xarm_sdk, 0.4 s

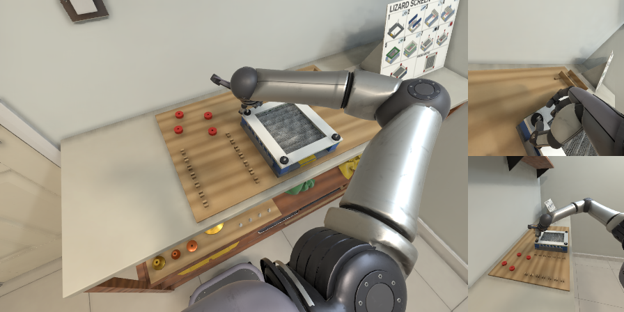R 534 -292 973, 23 11 -97, 41 -91 0, 18, tips 13 18 91, 14 61 91, 5 36 62, -8 34 55. Base. Head -27 56. Camera 115 -34 1416, 51 -25 -83, -45 -89 0
arm.set_servo_cartesian([534.0, -292.2, 973.0, -179.8, -14.6, 24.2])
arm.set_gripper_position(194)
arm.move_thumb(13.5, 17.8, 90.6)
arm.move_index(13.9, 61.2, 91.3)
arm.move_middle(5.3, 36.3, 62.1)
arm.move_ring(-8.2, 33.8, 55.2)
base.move(0.0, 0.0, 0.0)
head.move(-26.6, 55.6)

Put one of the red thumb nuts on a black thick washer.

arm.set_servo_cartesian([533.6, -292.7, 995.2, -179.8, -14.6, 24.1])
arm.set_gripper_position(197)
arm.move_thumb(13.6, 17.0, 91.2)
arm.move_index(13.5, 61.3, 92.2)
arm.move_middle(5.3, 36.4, 61.5)
arm.move_ring(-8.2, 33.9, 54.8)
base.move(-0.1, -0.2, 0.0)
